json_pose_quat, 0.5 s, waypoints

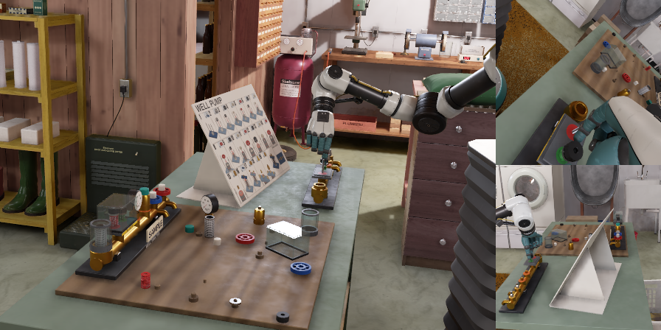R 448 -396 991, 0 0 -100, 16 99 0, 16, tips 15 25 124, 15 68 125, 6 44 74, -10 40 66, -21 39 59. Base. Camera 731 1382 1482, -3 -96 -28, -100 2 4
{"arm": {"position": [0.448, -0.396, 0.991], "rotation": [0.002, 0.080, 0.997, -0.002], "gripper": 0.016, "thumb": [0.015, 0.025, 0.124], "index": [0.015, 0.068, 0.125], "middle": [0.006, 0.044, 0.074], "ring": [-0.010, 0.040, 0.066], "little": [-0.021, 0.039, 0.059]}, "base": [0.000, 0.000, 0.000]}

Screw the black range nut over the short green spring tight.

{"arm": {"position": [0.447, -0.395, 0.992], "rotation": [-0.003, 0.000, 1.000, -0.002], "thumb": [0.015, 0.025, 0.125], "index": [0.015, 0.068, 0.126], "middle": [0.006, 0.043, 0.074], "ring": [-0.010, 0.041, 0.065]}}
